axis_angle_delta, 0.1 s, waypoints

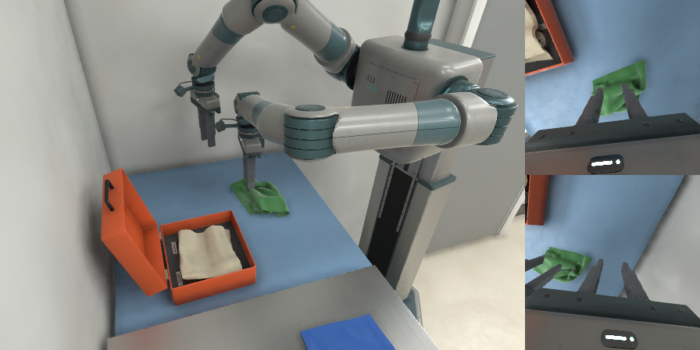R 513 -379 168, 0 0 -100, 5 -100 0, 44. L 454 -192 96, 0 0 -100, -29 -96 0, 44. Base. Camera 883 617 749, -42 -71 -57, -87 50 2

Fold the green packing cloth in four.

right position: 0.1 0.0 0.0
left position: 0.9 2.4 -0.6; rotation: 0.04 0.04 -1.00 2.4
base: 0.0 0.0 0.0
